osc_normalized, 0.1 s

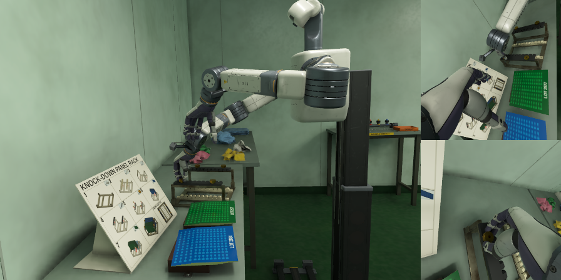R 618 19 952, 0 1 -100, 68 -73 0, 18, tips 14 30 124, 23 63 125, 6 63 124, -10 43 56, -22 42 51. L 476 295 1175, 0 0 -100, -64 77 0, 96, tips 15 12 123, 21 -106 124, 4 -106 125, -13 -107 122, -28 -104 102. Base. Camera 358 1312 1336, 10 -98 -16, -99 -9 -5

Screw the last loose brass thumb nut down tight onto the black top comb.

[0.000, 0.000, 0.000, 0.005, 0.001, -0.007, 0.93, 0.000, 0.000, 0.000, 0.000, 0.000, 0.000, 0.000, 0.000, 0.000, 0.000, 0.000, 0.000, 0.000, 0.000, 0.000, 0.000, 0.000, 0.000, 0.000, 0.000, 0.000, -1.00, 0.000, 0.000, 0.000, 0.000, 0.000, 0.000, 0.000, 0.000, 0.000, 0.000, 0.000, 0.000, 0.000, 0.000, 0.000, 0.000, 0.000, 0.000]
